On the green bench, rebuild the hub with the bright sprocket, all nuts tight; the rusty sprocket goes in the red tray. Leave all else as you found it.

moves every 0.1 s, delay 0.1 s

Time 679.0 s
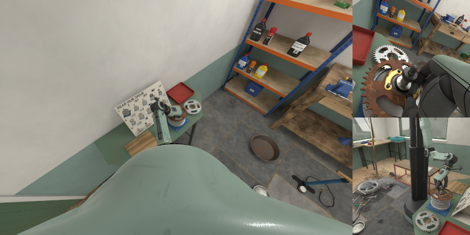C558 R500706383496599513596500528001t522541629i524568631m508554577r487551569e494657279 E497558

R498497500500532500500i500502500
R498499500499539500500t500498500
R498500500499540500500t500498500i500503500m500500501r500499501
R497500500499539500500i500503500m500499506r500498505
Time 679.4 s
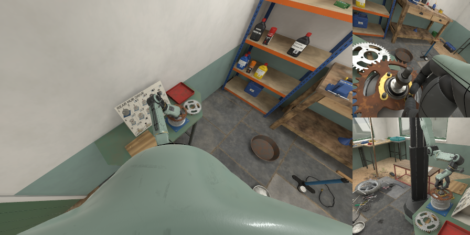C558 R500706383503599514597500475004t522539629i524571631m508554578r487551569e489649295 E497558

R498500500499535500500m500500507r500499506
R499501501499531500500t500501500m500500507r500499507
R499502501499529500500t500501500m500499505r500499506
R499501501500523500500m500499504
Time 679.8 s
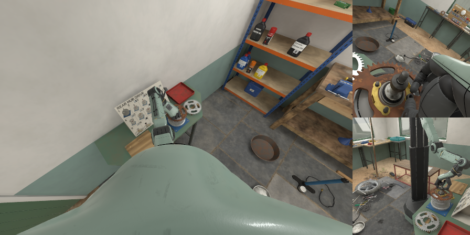C558 R499707383510599510573500432005t522539629i524573631m508553587r487549577e487636313 E497558

R499500500500511500500
Rr500500501
hold
R500499500500500501500
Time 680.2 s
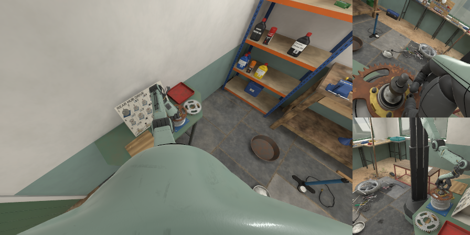C558 R499707383511599509566500425004t522539629i524573631m508553589r487548579e487632316 E497558

hold
hold
R501500500500499500500t500503500i500497500
R501500499500498500500t500505500i500495500
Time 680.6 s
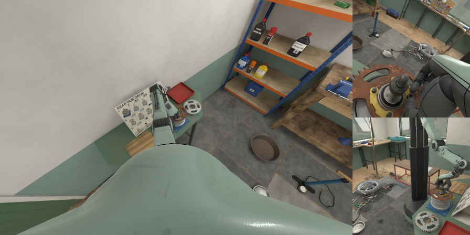C558 R499707383510599509566500425003t522540629i524572631m508553589r487549579e487633315 E497558

R500500499i500495500
R500500500500498500500t500499500i501495500
R500501500500492500500t500502498i501498498
R501501499500486500500t500504497i501496497m500500498r500500498
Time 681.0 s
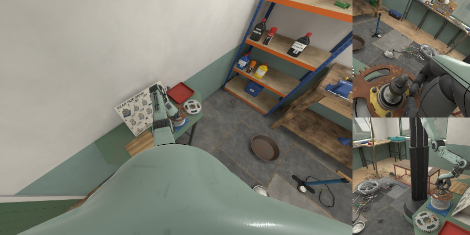C558 R499707383510599510571500430001t522541629i525569632m508553589r487549579e487635313 E497558

R501501499500478500500m500500496r500500496
R502500499500470499500t500505498i500496498
R502500499500465499500t500506498i500495498m500500496r500500497
R502501500500462500500m500500496r500501497
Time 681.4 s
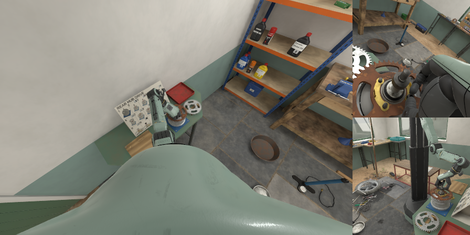C558 R500707383505599512594500465001t522541629i524569631m508553585r487549575e488646299 E497558

R503501500501460500500t500507497i501494497m500500496r500501497
R503501500501460500500
R503501500501463500500t501508496i501493496m500500497r500501497
R502501500501477499500
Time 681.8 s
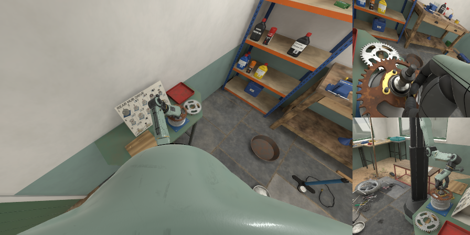C558 R500707383496599513597501523001t522541629i524569631m508553580r487550572e494656281 E497558

R501501500501492499500t501510496i502492496m500501497r500501497
hold
hold
R501499500500500500500t500505498i500496498
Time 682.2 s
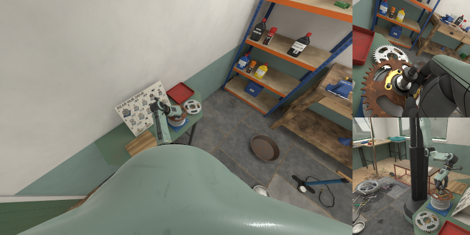C558 R500707383496599514595499530001t523541629i525569631m508554578r487551569e495657279 E497558

R501498500500502500500t500499500i499500500m500499501r500500501
R500498500500517500500
R498497500500532500500t500499500i500501500
R497498500500539500500t500499500i500502500
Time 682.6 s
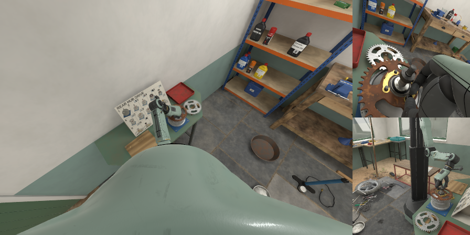C558 R500706383499599514600500506002t523540629i524569631m508553578r487551570e492654286 E497558

R497500501499541500500t500498500i499505500m500500503r500499503
R498501501499539500500m500500507r500498506
R499501501499534500500t500500499m500500507r500499506
R499501500500531501500m499500506r500499505
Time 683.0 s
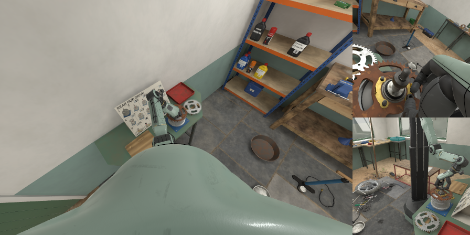C558 R500707383508599512587499450005t523539629i524574631m508552585r487549575e488643304 E497558

R498501500500529501500m499500504r500499504
R498501501499523500500
R499500501499511500500m500500502
hold
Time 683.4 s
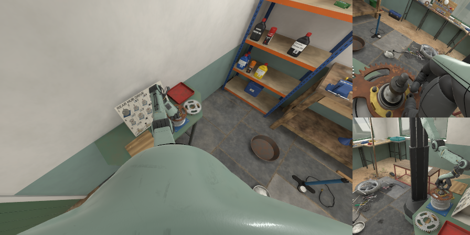C558 R499707383511599509566499425005t523539628i524574631m508552588r487548579e487632316 E497558

R501500499500500501500
R501499499
hold
hold
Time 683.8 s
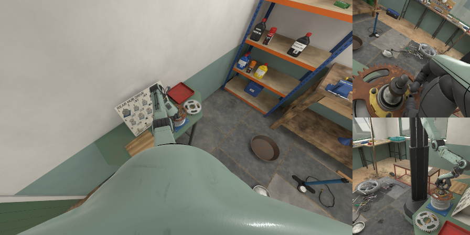C558 R499707383510599509566500425005t523539628i524574631m508552589r487548579e487633316 E497558

R499500500500499500500t500502501i501497500
R499500500t500504501i501495500
R500500500500498500500t500504500i501495500
R501500500500497500500t499499500i500495500
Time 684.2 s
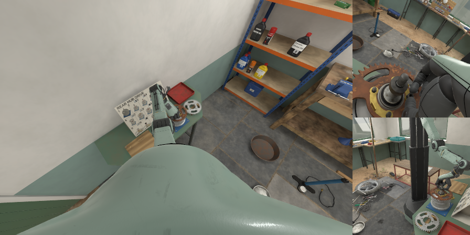C558 R499707383510599509568500426000t522542629i525570631m508552589r487548579e487633315 E497558

R501500499500493500500t500500499i500498499
R501500499500487500500t500503498i500497498m500500498r500501498
R501501500500477500500m500500497r500501497
R501501499500470499500t501505498i501497498m500500496r500500497
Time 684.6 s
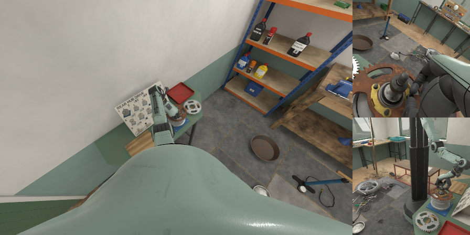C558 R500707383508599511582500442000t522541629i524569631m508552587r487549577e487640308 E497558

R502501499500466499500i501496498m500500496r500500497
R502501500500462500500t501506498i501495498m500500496r500500497
R503501500501460500500m500500497r500501497
R503501501501460500500i501494497m500500497r500501497
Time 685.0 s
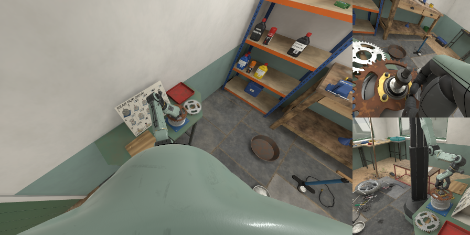C558 R500707383501599513600500494000t523541629i525569631m508552583r487549574e491652290 E497558

R503501501501463500500t501508497m500501497
R502501501501477499500t500508496i501493497m500501497r500501497
R501501501501492499500
Rt500510495i501493496m500500498r500501498
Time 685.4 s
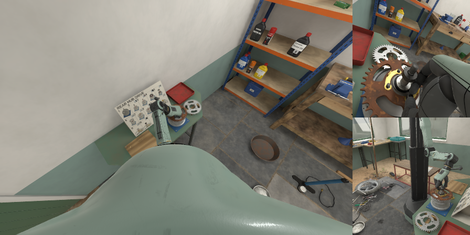C558 R500707383496599513595499530001t523541629i525569631m508553579r487550570e494657279 E497558

hold
Rt501508496i501494497r500501499
R501500500t500503499i500498499r500499500
R501499500500503500500t500499500i500501500m500500501r500499501
R500498500500517501500
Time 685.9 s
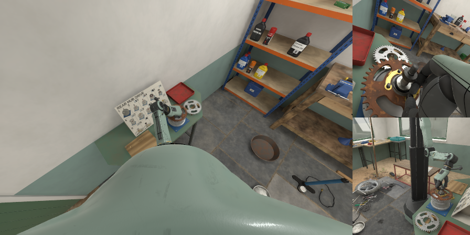C558 R500706383497599514596499529001t523541629i524569630m508553578r487551569e494657279 E497558

R498497500500532501500t500499500i500502500
R497498500499539500500t500498500i500502500
R497500501499540500500i500504500m500499505r500499504
R497500501499539500500m500500507r500499506
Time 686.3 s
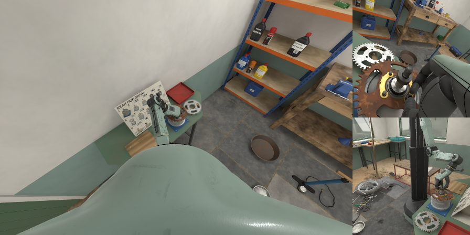C558 R500706383502599514598500483004t523539629i524571630m508553579r487550570e489649295 E497558

R498501500499535500500t500500499m500500507r500499507
R499501500499531500500m500500506r500499505
R499501501499529500500r500499503
R499501501500522501500r500500502
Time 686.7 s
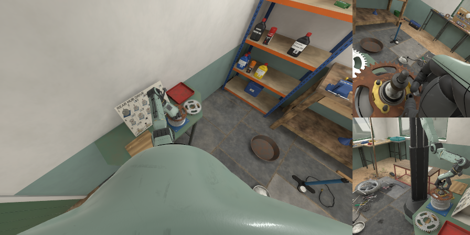C558 R499707383510599511577500436005t522539628i524574630m508552588r487548578e487636313 E497558

R500500500500511501500m500500501
hold
hold
hold
